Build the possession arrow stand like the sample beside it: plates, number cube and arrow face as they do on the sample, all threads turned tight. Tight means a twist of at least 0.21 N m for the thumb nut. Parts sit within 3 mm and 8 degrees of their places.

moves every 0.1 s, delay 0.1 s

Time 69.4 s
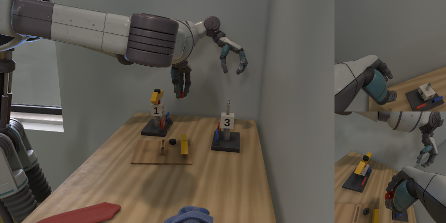C517 R514577577499600499545501589022t521538652i533580655m509580654e489513439 L577561630492593464402500520041t521472653i530412654m506411654e448539643

R564490507e507495522
R565495506e507499526
R565498506e506501529
R561504506501501499500e505504532
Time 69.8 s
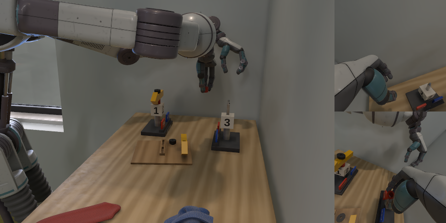C517 R544572580498600499545501590022t521538652i533580655m509580654e492510452 L577561630492593464402500520041t521472653i530412654m506411654e449539643

R553510505e503508531
R537513503
R521513502
R507513500
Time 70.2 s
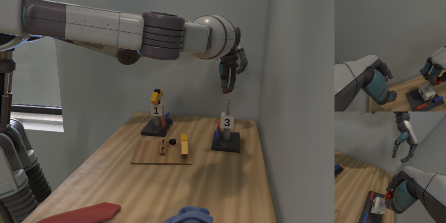C517 R563576582498600500545501589022t521538652i533580655m509580654e493513463 L577561630492593464402500520041t521472653i530412654m506411654e448539643

R501509500
R500505500
R500504500
R500504500
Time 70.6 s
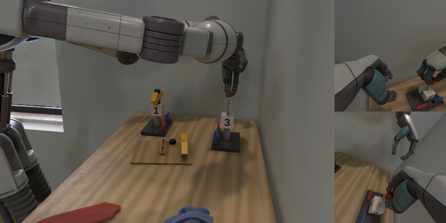C517 R564579583499600500545500589022t521538652i533580655m509580654e493515463 L577561630492593464402500520041t521472653i530412654m506411654e449539643

hold
hold
hold
R499502499500500501500
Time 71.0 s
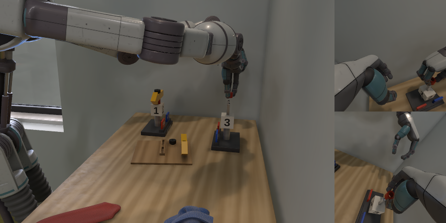C517 R564580583499600500545500589022t521538652i533580655m509580654e493515463 L577561630492593464402500520041t521472653i530412654m506411654e448539643

R500505499501500502500
R500510499502499502500
R500514499502500502500
R500516499
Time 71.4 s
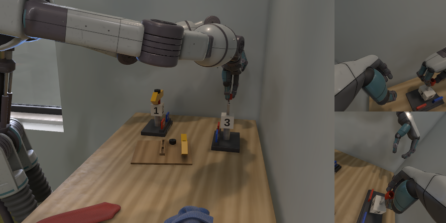C517 R564582582497600502545500589022t521538652i533580655m509580654e493517463 L577561630492593464402500520041t521472653i530412654m506411654e448539643

R501517500
R500522501e499508505
R499529500e498511505
R500528500e498512505
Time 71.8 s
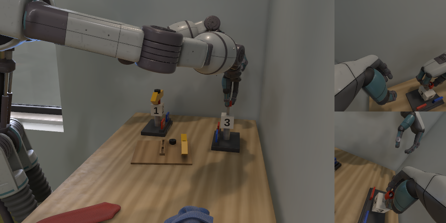C517 R564592582496600502545500589022t521538652i533580655m509580654e492522465 L577561630492593464402500520041t521472653i530412654m506411654e448539642

R500524500
R500516500
R500508500
hold
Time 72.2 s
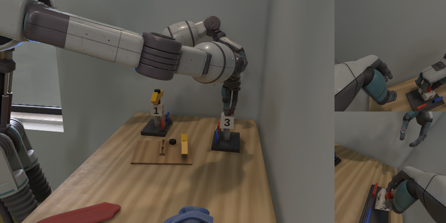C517 R564599582496600502545500589022t521538652i533580655m509580653e491526466 L577561630492593464402500520041t521472653i530412654m506411654e449539643

hold
hold
hold
Rt500505499i500496499m500498500
R500501500500499500500t500502500i500499500m500499500
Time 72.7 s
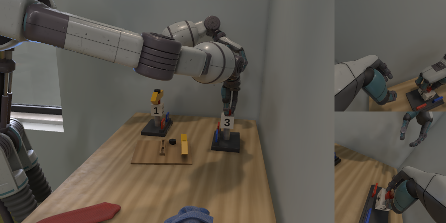C517 R564599582496600502545500589022t521538652i533580655m509580653e491526466 L577561630492593464402500520041t521472653i530412654m506411654e448539642

Rt500499500i500501500m500501500
hold
Rt500499500i500501500m500501500
R500499500t500499500i500501500m500501500
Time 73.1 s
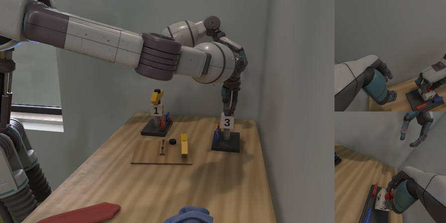C517 R564599582496600502544500590024t521536653i534581655m509581654e491526466 L577561630492593464402500520041t521472653i530412654m506411654e448539642

R501492500t500497500i500503500m500504500
R501483499500501500500t500492500i500507500m500507500
R501465499500500500500t500492500i500507500m500507500
R499452497500497500500m500504501e505476491
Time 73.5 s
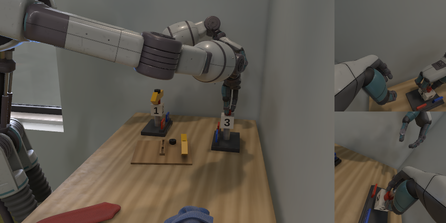C517 R564595582496600502545500589034t521531653i534586655m509586654e492523465 L577561630492593464402500520041t521472653i530412654m506411655e449539643

R487447491500487500500e504477484
R474454483500476500500e501485477
R463470478500468500500e497497476
R459485476500465500500e496504479
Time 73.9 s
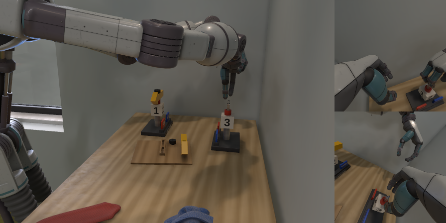C517 R559577579497600501529500596041t521528653i534589655m509589655e492517459 L577561630492593464402500520041t521472653i530412654m506411654e449539643

R457498477499464501500m500501500e495509485
R459506478499464501500e496511491
R462511480499464501500e497512496
R464515481500463501500e498511501
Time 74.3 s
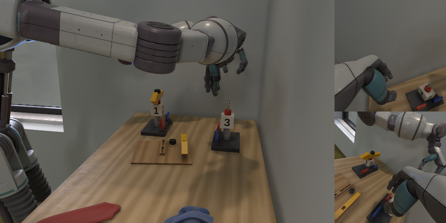C517 R543574569498600500480500598041t521527653i534589655m509589655e491519451 L577561630492593464402500520041t521472653i530412654m506411654e449539643

R465519482500463501500
R467522483500464501500
R469527485499464501500
R471532486499464501500e500511514
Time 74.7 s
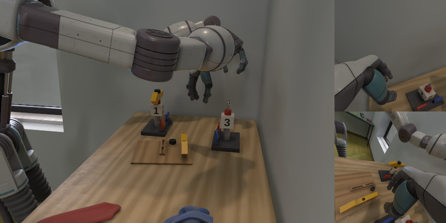C517 R529580561499600500435499576042t521527653i534589655m509590655e489524451 L577561630492593464402500520041t521472653i530412654m506411654e449539643

R474538487499463500500e500512517
R478544488499464500500e499514519
R482549491500467501500e498517523
R487550493499471501500e498517524
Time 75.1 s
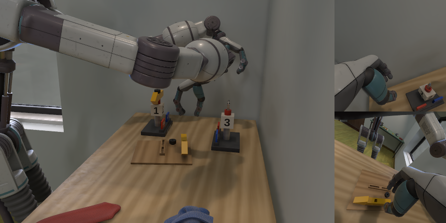C517 R518595555500600500406500534042t521527653i534589655m509590655e489530456 L577561630492593464402500520041t521472653i530412654m506411654e449539643

R492540497499479500500e498513520
R497527499499487500500
R499513500
hold
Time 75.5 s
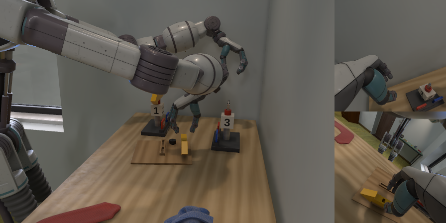C517 R515611553499600500400499502042t521527653i534589655m509590655e488535465 L577561630492593464402500520041t521472653i530412654m506411654e449539643

hold
hold
R500505500i500498500m500498500
R500511500t500501501i500499500
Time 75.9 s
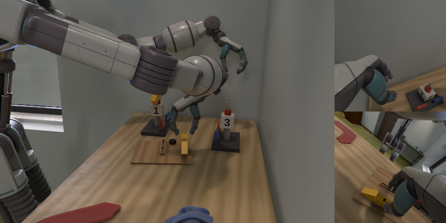C517 R515612553499600500400499502042t521527653i534589655m509590655e488536465 L577561630492593464402500520041t521472653i530412654m506411654e448539643

R500519500t501505500i500497500m500497499
R501524500500500499500t500501500i500499500m500499500
R500525500
R499522500
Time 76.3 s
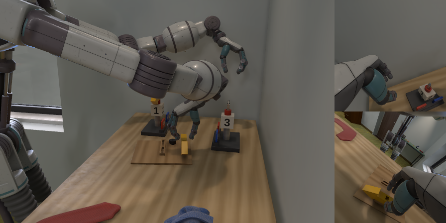C517 R515620553499600499400499502037t521530653i534587655m509587654e486540467 L577561630492593464402500520041t521472653i530412654m506411654e449539643

R500515500e498504503
R500509500e500501502
Re500499501
hold
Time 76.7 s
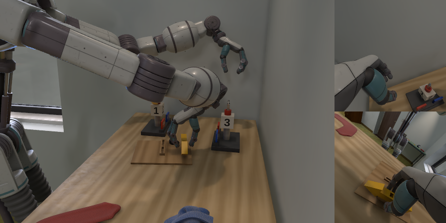C517 R515625553500600500400500502038t521528653i534587655m509587655e486541468 L577561630492593464402500520041t521472653i530412654m506411654e449539643

R500500500
hold
hold
hold
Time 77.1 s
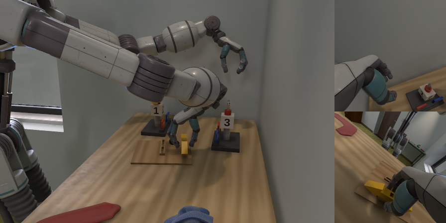C517 R515626553500600499400500502038t521528653i534587655m509587655e486542468 L577561630492593464402500520041t521472653i530412654m506411655e448539643

Rt500503500i500496500m500496500
Rt500506500i500493500m500493500
Rt500509500i500490500m500490500
Rt500510500i500495500m500495500
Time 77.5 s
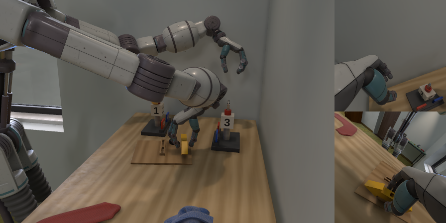C517 R515626553500600500400500502032t521531653i534583655m509584655e486541468 L577561630492593464402500520041t521472653i530412654m506411654e448539643

Rt500503500i500494500m500494500
Ri500498499m500498499
Rt501505498i499495498m500495498
Rt502513496i499494498m500494497
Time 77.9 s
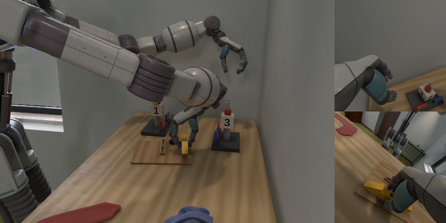C517 R515626554500600500400500502021t521535653i534577655m509577655e486541468 L577561630492593464402500520041t521472653i530412654m506411654e448539643

R500499500t502516495i499493498m500494497
R500497500i499492498m499493497
R500490500t501514496
R500481500500501500500
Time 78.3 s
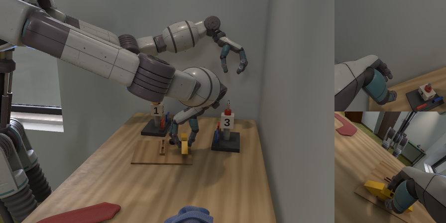C517 R515625554500600500400500502019t522538652i534577654m509577654e486541468 L577561630492593464402500520041t521472653i530412654m506411654e449539643

R502469500500509500500
R503459501500522500500e503486473
R504456501500531500500e501486465
R506459502501535501500e498489463
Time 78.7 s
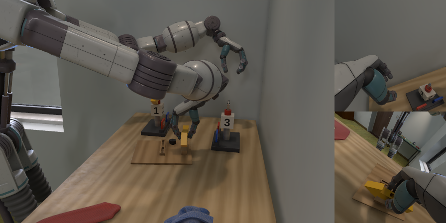C517 R516612554500600499402501522019t521537652i534577654m508577654e487536458 L577561630492593464402500520041t521472653i530412654m506411654e449539643

R507465503501536501500e496492465
R509468505501536501500e495492467
R511471507501536500500e495492469
R512473507501536500500e495491471
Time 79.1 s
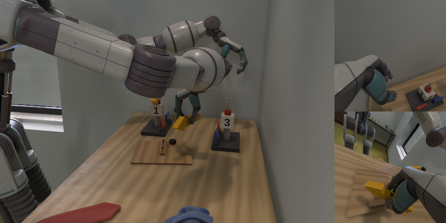C517 R518597555499600499425500566019t521537652i534577654m508577654e486532445 L577561630492593464402500520041t521472653i530412654m506411654e448539643

R513475507501536500500e495491473
R514476507501536500500e496489475
R515479508501536500500e496487479
R515480509501536499500e498486483
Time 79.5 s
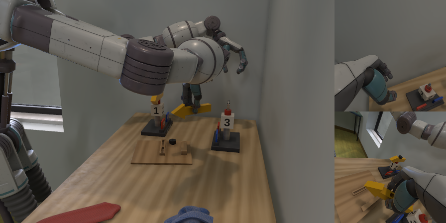C517 R524588558499600499467501594019t521537652i534577654m508577654e485527436 L577561630492593464402500520041t521472653i530412654m506411654e449539643

R516481510501536499500e499484487
R517484511501536499500
R519485511501535499500
R519485512501535499500
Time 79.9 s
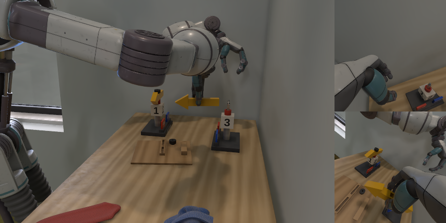C517 R531580563499600499517501599019t521537652i534577654m508577654e485521433 L577561630492593464402500520041t521472653i530412654m506411654e448539643

R519487512501536499500
R520488513500536499500
R522489514500536499500
R524490515500536499500e510496528
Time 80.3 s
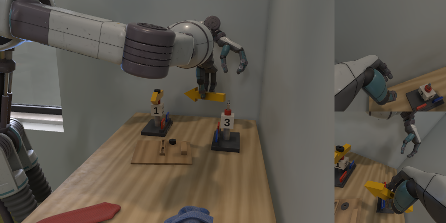C517 R539575567498600500562501578019t521537652i534577654m508577654e487519439 L577561630492593464402500520041t521472653i530412654m506411654e449539643

R525493515500536498500e511496533
R526494516499536498500e511497540
R527496517499536499500e510500547
R529497518499536499500e509499553
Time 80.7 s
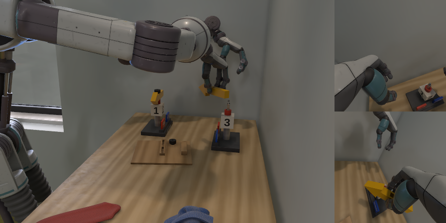C517 R549572573499600500593501538019t521537652i534577654m508577654e491518454 L577561630492593464402500520041t521472653i530412654m506411654e449539643

R531502519499534499500e507500557
R532507519499532498500e504501560
R527510516499527498500 L500500500
R517512511499519499500
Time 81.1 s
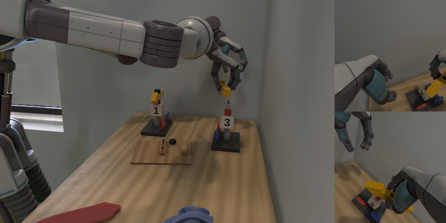C517 R560573580499600501600501497019t521537652i534577654m508577654e493518471 L577561630492593464402500520041t521472653i530412654m506411654e448539643

R508513505499511499500
R503510501
R501506500
R500505500
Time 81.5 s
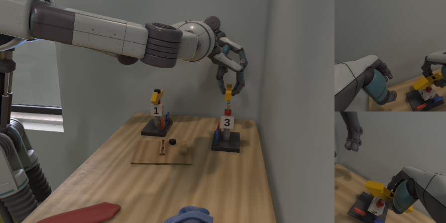C517 R565578583500600500598500478019t521537652i534577654m508577654e492520482 L577561630492593464402500520041t521472653i530412654m506411654e448539643

R499505500
hold
hold
hold
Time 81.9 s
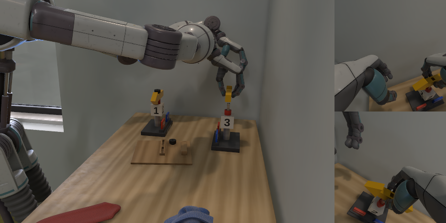C517 R564579583500600500598500478019t521537652i534577654m508577654e492521482 L577561630492593464402500520041t521472653i530412654m506411654e448539643

hold
R500502500500500499500
R501504500501500498500
R501507500
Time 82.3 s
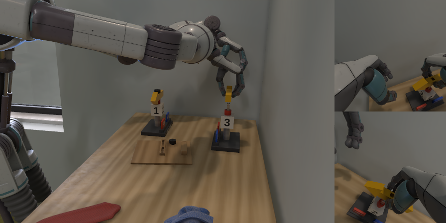C517 R564580583501600500598499478019t521537652i534577654m508577654e492521481 L577561630492593464402500520041t521472653i530412654m506411654e448539643

R501508499501500499500
R501508500
R500509500
R500510500
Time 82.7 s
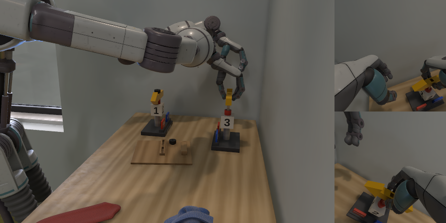C517 R565583583502600501598498478019t521537652i534577654m508577654e492523481 L577561630492593464402500520041t521472653i530412654m506411654e448539643

R499511500e500502501
R500511500
R500512500
R500515500
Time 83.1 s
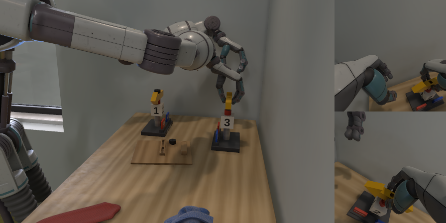C517 R565587583502600501598498478019t521537652i534577654m508577654e491525481 L577561630492593464402500520041t521472653i530412654m506411654e448539643

R500516500
R500511500
R500506500
hold
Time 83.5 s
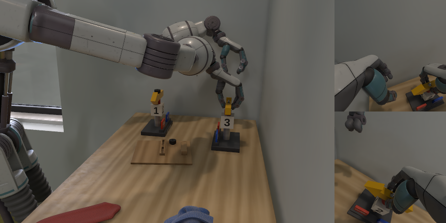C517 R565593583502600501598498479019t521537652i534577654m508577654e491528482 L577561630492593464402500520041t521472653i530412654m506411654e448539643

hold
hold
Rt501511497i499493498m500495498
Rt500504499i500498499m500498499
R500500500t500499500i500501500m500501500
